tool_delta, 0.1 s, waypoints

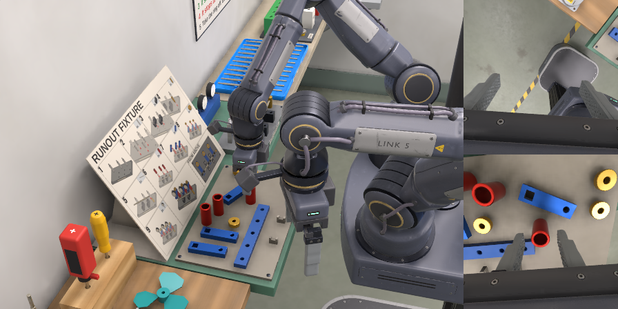R 7 908 1107, 0 100 0, 31 -1 95, 44. L 83 666 666, 0 100 0, -15 0 99, 110. Base. Camera 1775, -2 59 80, 100 4 0

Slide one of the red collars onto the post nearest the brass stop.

R500500518 L500501500500499501500 B500500500
